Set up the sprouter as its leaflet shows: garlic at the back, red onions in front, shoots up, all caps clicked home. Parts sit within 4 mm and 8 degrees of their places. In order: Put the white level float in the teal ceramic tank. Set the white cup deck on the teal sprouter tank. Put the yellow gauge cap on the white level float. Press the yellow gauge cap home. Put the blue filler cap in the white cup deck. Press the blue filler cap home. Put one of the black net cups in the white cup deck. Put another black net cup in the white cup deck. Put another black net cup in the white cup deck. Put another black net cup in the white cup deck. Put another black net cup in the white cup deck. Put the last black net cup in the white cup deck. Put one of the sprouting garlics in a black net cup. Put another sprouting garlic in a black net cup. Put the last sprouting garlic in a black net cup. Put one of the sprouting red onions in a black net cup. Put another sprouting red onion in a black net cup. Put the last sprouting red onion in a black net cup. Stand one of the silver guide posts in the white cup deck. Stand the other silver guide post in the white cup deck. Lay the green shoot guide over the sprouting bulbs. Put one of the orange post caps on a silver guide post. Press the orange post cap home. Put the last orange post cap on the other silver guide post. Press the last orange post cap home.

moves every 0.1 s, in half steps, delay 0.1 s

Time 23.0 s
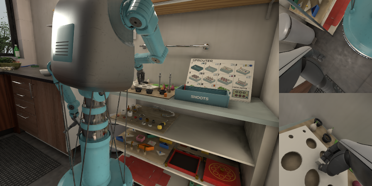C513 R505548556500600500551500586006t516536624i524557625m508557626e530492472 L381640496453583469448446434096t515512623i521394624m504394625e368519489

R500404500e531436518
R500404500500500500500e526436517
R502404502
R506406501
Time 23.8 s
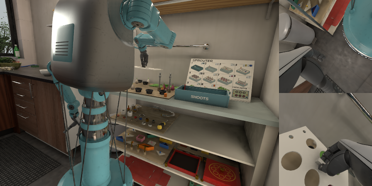C513 R513512558500600500551500586006t516536624i524558625m508557626e540471475 L381640496453583469448446434096t515512623i521394624m504394625e368519489

R608490486t501524490m498486492
R604494460500498500500
R592496436
R583494422e572502418
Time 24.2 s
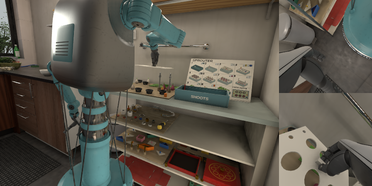C513 R535510553500600500550500587006t516536624i524557625m508556625e551470467 L381640496453583469448446434096t515512623i521394624m504394625e368519489

R578494417e566498411
R578494417e558496409
R577496415500498500500e551496407
R577496415e544496404
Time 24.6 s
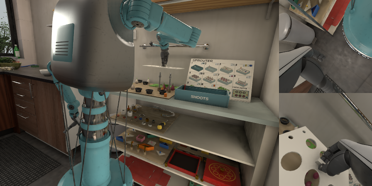C513 R551509536500600501550499587006t516536624i524557625m508556625e565470449 L381640496453583469448446434096t515512623i521394624m504394625e368519489

R578494417e536492404
R578494417e528488404
R578494417
R577496415
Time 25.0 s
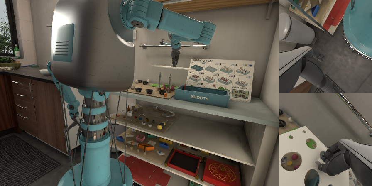C513 R568508518500600501549499587006t516536624i524557625m508556625e573469428 L381640496453583469448446434096t515512623i521394624m504394625e368519489

R580494417498498500500
R580494417
R578494417
R577496415500500500500
